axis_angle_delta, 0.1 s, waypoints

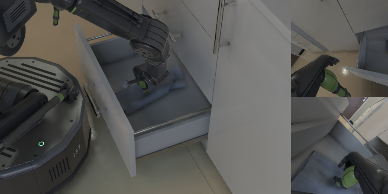R 359 -322 138, 13 4 -99, 68 73 12, 19, tips 15 23 125, 15 71 126, 6 43 74, -10 40 66, -22 39 59. L 358 -34 394, 0 0 -100, -100 0 0, 96, tips 15 12 123, 21 -106 124, 4 -106 125, -13 -107 122, -28 -104 102. Camera -762 -859 1420, 62 29 -73, 41 -91 -2

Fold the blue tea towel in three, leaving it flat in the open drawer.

right position: 0.4 0.4 -1.3; rotation: -0.86 -0.51 0.01 0.4; gripper: 1.9; thumb: 0.0 0.0 0.0; index: 0.0 0.0 0.0; middle: 0.0 0.0 0.0; ring: 0.0 0.0 0.0; little: 0.1 0.0 0.0
left position: 0.0 0.0 0.0; rotation: -0.91 0.41 -0.06 0.1
